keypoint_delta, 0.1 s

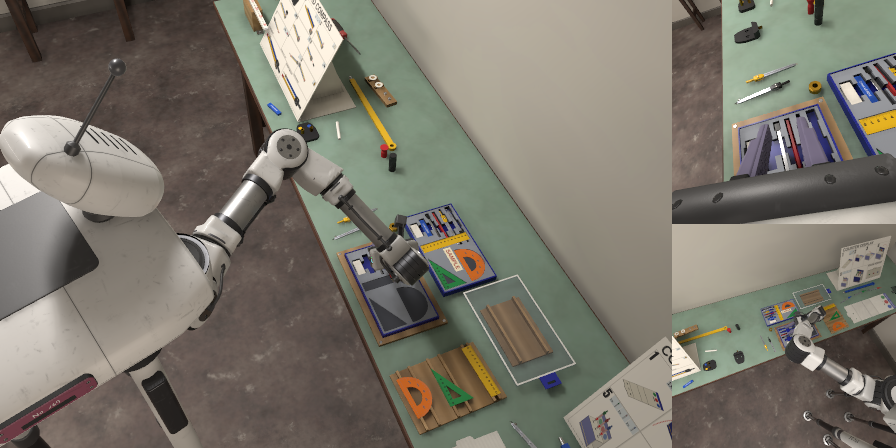R 98 1327 997, -20 65 74, 97 0 26, 32. Base. Camera 2186, -1 78 63, 100 1 0

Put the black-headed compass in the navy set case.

R474495509513499513544499499
